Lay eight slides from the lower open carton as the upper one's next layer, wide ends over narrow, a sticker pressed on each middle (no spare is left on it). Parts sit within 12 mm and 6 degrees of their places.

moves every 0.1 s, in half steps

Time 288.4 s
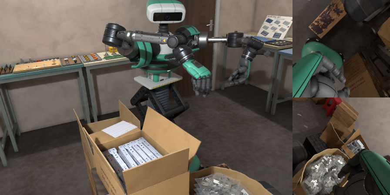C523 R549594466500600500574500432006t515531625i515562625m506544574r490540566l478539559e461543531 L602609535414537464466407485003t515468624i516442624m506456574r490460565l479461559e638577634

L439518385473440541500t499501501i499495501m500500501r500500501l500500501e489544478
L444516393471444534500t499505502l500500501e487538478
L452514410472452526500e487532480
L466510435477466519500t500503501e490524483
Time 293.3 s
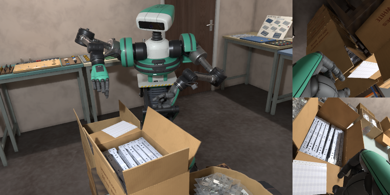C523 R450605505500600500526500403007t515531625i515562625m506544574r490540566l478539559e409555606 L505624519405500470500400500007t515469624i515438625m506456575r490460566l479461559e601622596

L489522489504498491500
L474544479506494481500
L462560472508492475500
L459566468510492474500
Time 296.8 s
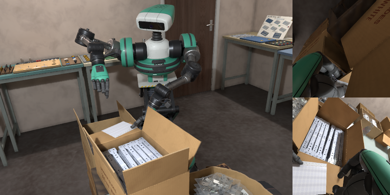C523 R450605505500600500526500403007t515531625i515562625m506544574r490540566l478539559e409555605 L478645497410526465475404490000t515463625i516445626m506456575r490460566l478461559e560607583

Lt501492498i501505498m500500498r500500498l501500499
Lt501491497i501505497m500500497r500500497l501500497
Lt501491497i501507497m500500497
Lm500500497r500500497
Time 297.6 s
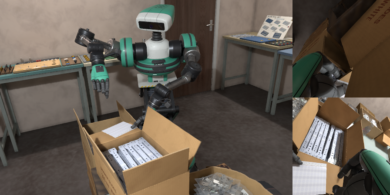C523 R450605504500600500526500403007t515531625i515562625m506544574r490540566l478539559e409555605 L478645497410526464476403490000t515461624i516446626m506456568r490460561l478460555e561607583

L510500508t500492498m500500497r500499498e520496497
L509498510r500499498l500499498e522496498
L509500510m500499498e522498498
L510500508e520498497
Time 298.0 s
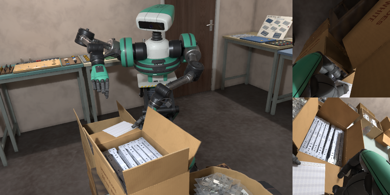C523 R450605504501600500526500403007t515531625i515562625m506544574r490540566l478539559e409555605 L479645498410526464476403491000t515461625i516446626m506456565r490459558l478459553e564606583

L510500508r500499499e520498499
L511498509e520498499
L510498508
L509498506
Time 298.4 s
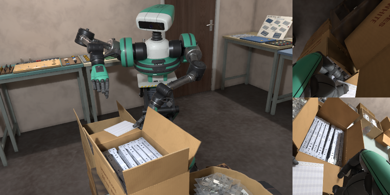C523 R450605504501600500526500403007t515531625i515562625m506544574r490540566l478539559e409555606 L480645499410526464476404491000t515461625i516446626m506455565r490458558l478459552e568606582

hold
hold
L504498501
L502498501t501494498i501505498m500501501r500500501l500500501
Lt501500499i500499499m500501505r500501504l501502503
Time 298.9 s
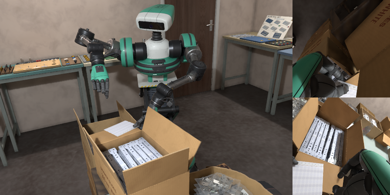C523 R450605504501600500526500403007t515531625i515562625m506544574r490540566l478539559e409555605 L480645499410526464475404490000t515461625i516446626m506455565r490458558l478459552e568606582

Lt500506500i499494500m500501508l501503504
L504498501t500507500i499493500m500500505r500503505l500501505
L506500502499500502500t500506500i499493500l500500504
L506500507498498506500t500503500i499497500m500500502r500501503
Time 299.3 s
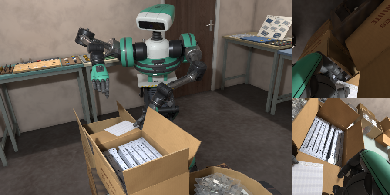C523 R450605505500600500526500403007t515531625i515562625m506544574r490540566l478539559e409555605 L481645500410526464476403491005t515467624i516439625m506456572r490461563l478461558e569606582

L507500509497494507500i500499500
L507502509496492509500r500499501l500500501
L506502507495492513500r500499501
L504502506494492515500m500500501r500499501
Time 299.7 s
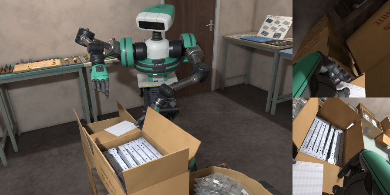C523 R450605505500600500526500403007t515531625i515562625m506544574r490540566l478539559e409555605 L482645501411519459483402492006t515469624i516438625m506456574r490461565l478461559e575610584

L502502505492492514500
L500502504492492514500
L500502504492492514500
L502502505492490514500
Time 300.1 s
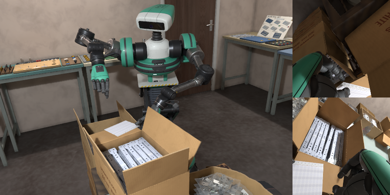C523 R450605505500600500526500403007t515531625i515562625m506544574r490540566l478539559e409555605 L483645501412507453494400497006t515469624i516438625m506456574r490460566l478461560e580614586

L500502506493490512500
hold
L499500502499498504500
hold
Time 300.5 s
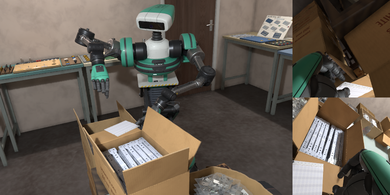C523 R450605505500600500526500403007t515531625i515562625m506544574r490540566l478539559e409555605 L483645502414500449500400500006t515469624i516438625m506456574r490460566l478461560e582617587

hold
L503498499t500497500i500502500
Lt500495500i500504500
Lt500495500i500504500
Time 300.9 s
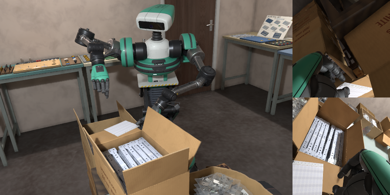C523 R450605505500600500526500403007t515531625i515562625m506544574r490540566l478539559e409555605 L483645502414500449500400500004t515467624i516439625m506456574r490460566l478461560e583617587

L502498501t500495500i500504500
Lt500495500i501504500
Lt500495500i501505500
Lt500495500i501505500
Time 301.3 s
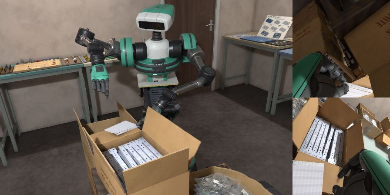C523 R450605505500600500526500403007t515531625i515562625m506544574r490540566l478539559e409555605 L483645502414500449500400500000t515460625i516445626m506456574r490460566l478461560e583617587

Lt500497500i500504500
Lt500494498i500504498m500500499l501500499
Lt501490496i501509496m500500497r500500497l501500497
Lt501486494i502511494
